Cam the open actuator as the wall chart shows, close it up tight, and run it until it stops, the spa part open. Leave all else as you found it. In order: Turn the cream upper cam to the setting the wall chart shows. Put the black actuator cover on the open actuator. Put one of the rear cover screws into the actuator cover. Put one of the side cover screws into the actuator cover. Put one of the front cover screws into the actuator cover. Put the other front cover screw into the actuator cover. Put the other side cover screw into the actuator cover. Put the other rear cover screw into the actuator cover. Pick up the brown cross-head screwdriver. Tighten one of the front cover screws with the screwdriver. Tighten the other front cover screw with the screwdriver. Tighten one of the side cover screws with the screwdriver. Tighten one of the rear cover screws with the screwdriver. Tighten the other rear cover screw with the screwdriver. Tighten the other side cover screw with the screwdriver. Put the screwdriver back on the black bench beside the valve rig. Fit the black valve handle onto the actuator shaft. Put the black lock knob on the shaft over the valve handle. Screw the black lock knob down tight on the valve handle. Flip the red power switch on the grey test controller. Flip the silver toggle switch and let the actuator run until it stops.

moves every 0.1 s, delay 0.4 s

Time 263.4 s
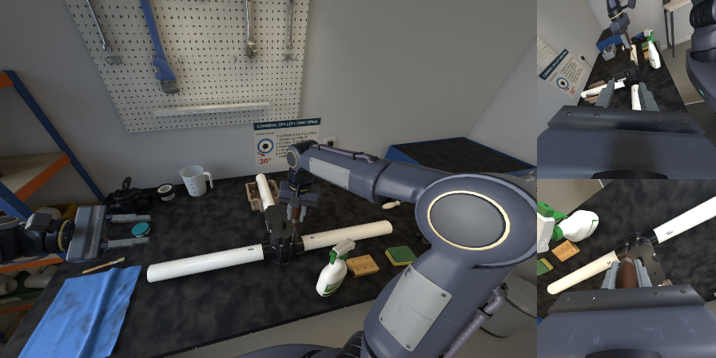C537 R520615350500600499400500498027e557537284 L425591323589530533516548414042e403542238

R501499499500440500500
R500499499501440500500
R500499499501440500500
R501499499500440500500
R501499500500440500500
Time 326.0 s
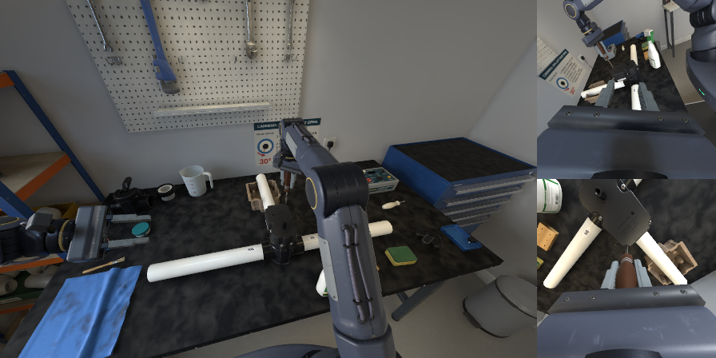C537 R518615393500600501425500566027e527554315 L425591323589530533516548414042e403542238

R500509498498563500500
R500509498498562500500e484507502
R501509498498563501500e484507501
R500509498498563501500
R500509498498557501500
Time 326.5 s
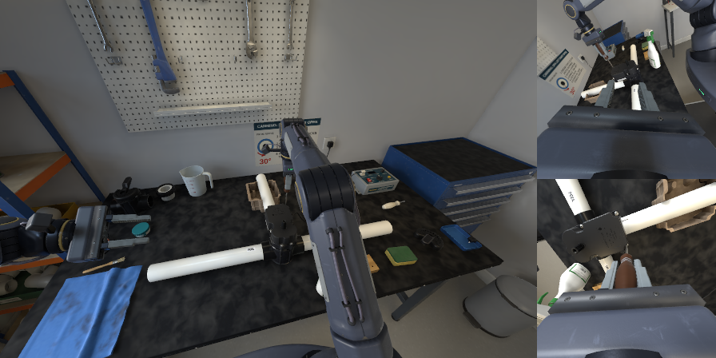C537 R517615393500600501525499597027e522555314 L425591323589530533516548414042e403542238

R500509498498537500500
R500509498498517500500
hold
hold
R501502498499500501500
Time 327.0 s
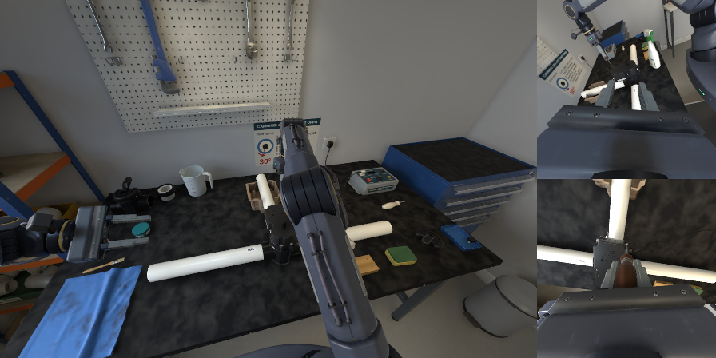C537 R518615393499600501594500535027e516557314 L425591323589530533516548414042e403542238

R500496499499496501500
R500495499499475500500
R500496499499453500500
R502498498500442501500
R502498499500440501500
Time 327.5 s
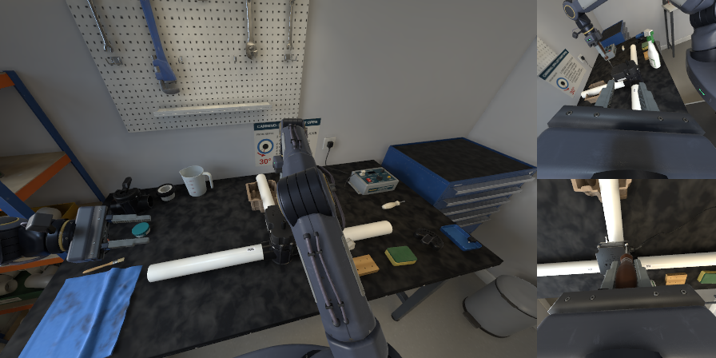C537 R518615393500600501598500521027e516557314 L425591323589530533516548414042e403542238

R502499499500439500500
R501499499500440500500
R501499499500439500500e507499501
R501499499500439500500
R501500499500440500500
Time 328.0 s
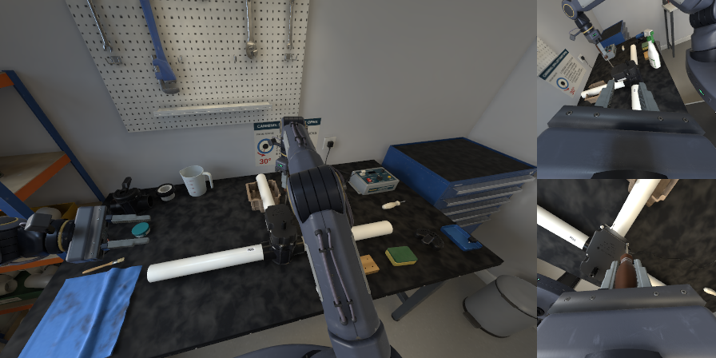C537 R517614393499600499554501584027e521556315 L425591323589530533516548414042e403542237

R501500499500439501500
R501499499500440501500
R501499499500438500500
R501499499500439500500
R501499499500440500500
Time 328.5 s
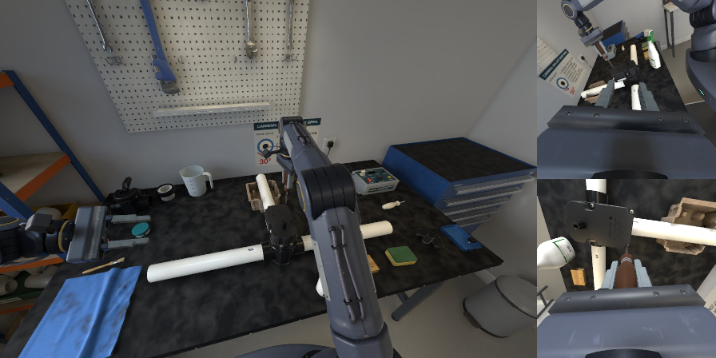C537 R518614393501600499450501587027e525555315 L425591323589530533516548414042e403542237

R501499499500440500500
R501500499500440500500
R501500499500439500500
R500499499500439501500e507501501
R500499499500439501500
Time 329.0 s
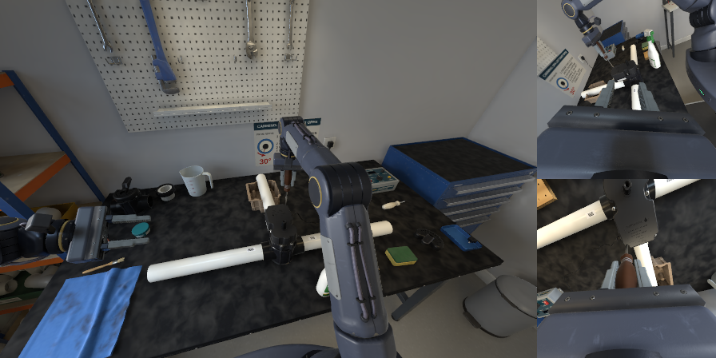C537 R518614393501600500400501495027e531554315 L425591323589530533516548414042e403542237

R500499499501440500500
R501499499501440500500
R501499499500439500500
R501499499500439500500
R500500499500440500500
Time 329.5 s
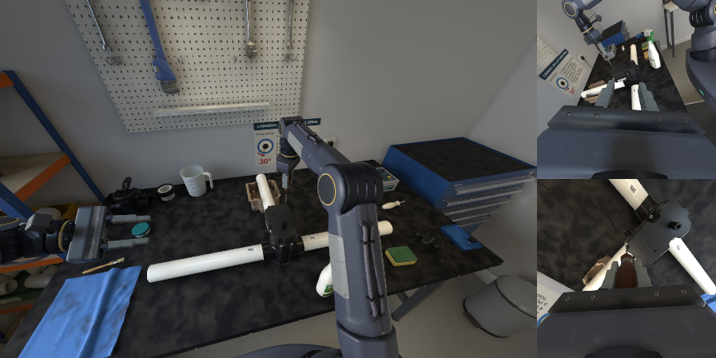C537 R517614393500600500469500405027e537554316 L425591323589530533516548414042e403542237

R500499499500440500500
R500499499500440500500
R501499498500440500500
R501499498500444501500
R500499499500464501500
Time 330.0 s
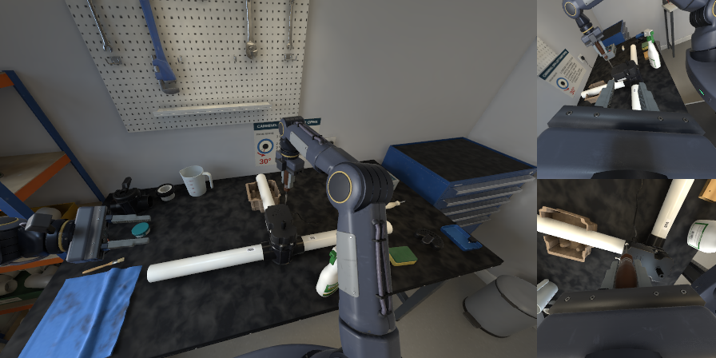C537 R517614393500600500563501422027e541555317 L425591323589530533516548414042e403542237

R501500499500487500500
hold
hold
R501503499501500500500
R501507499501503500500
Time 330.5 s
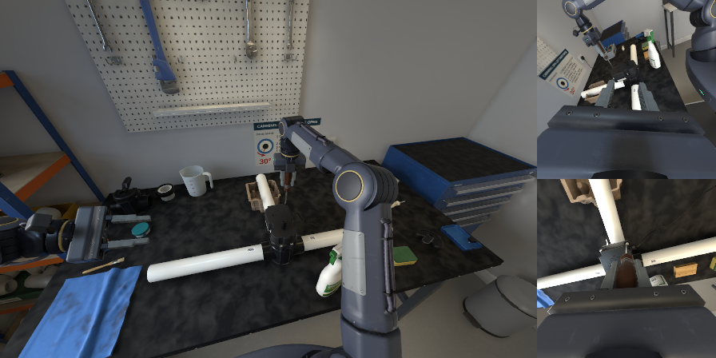C537 R517614393499600499600501506027e545557319 L425591323589530533516548414042e403542237

R501507499501524500500
R500507499500547500500
R500508499500560500500
R501508499500562500500e488498497
R501508499499561500500e487498497
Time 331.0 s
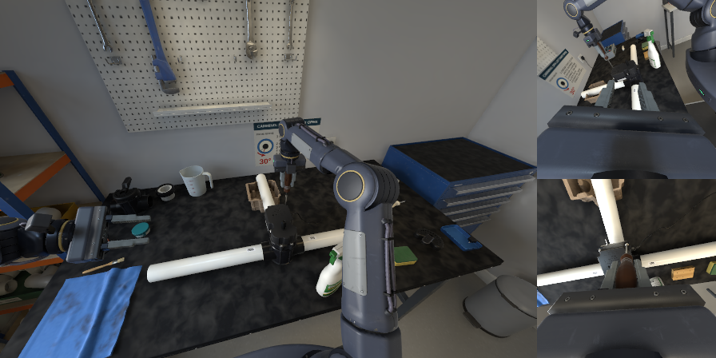C537 R517615393499600501600501505027e545556319 L425591323589530533516548414042e403542238

R502508499499562500500e488499498
R502508499499563500500
R502508498499563500500
R502508498499562500500
R502508498499563500500
